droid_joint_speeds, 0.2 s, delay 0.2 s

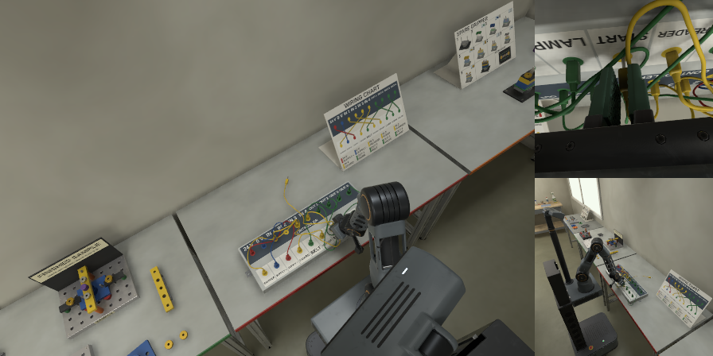R joints 24 24 142 128 19 -157, 401 -101 82, 48 6 -87, -11 99 1, 12. Torso joints 582. Base. Camera -36 319 1287, 55 -22 -81, -54 -83 -13

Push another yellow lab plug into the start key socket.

[0.00, 0.00, -0.01, -0.01, 0.00, 0.01, 1.00, 0.000, 0.000, 0.000, 0.00]
